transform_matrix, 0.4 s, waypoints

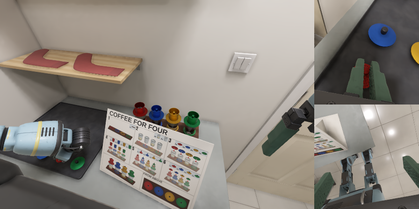R 300 -198 414, 0 0 -100, -14 -99 0, 110. L 317 562 41, -21 74 -64, 96 27 0, 10. Base. Head 15 40. Camera 136 22 619, 74 20 -64, 26 -97 0
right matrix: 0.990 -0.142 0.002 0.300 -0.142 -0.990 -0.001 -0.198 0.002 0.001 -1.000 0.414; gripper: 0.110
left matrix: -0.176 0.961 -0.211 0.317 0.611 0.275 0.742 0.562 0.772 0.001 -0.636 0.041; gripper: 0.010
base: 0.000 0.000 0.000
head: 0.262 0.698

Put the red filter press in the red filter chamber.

left matrix: 0.008 1.000 0.017 0.343 0.633 -0.018 0.774 0.549 0.774 0.004 -0.633 0.122; gripper: 0.000
head: 0.259 0.698
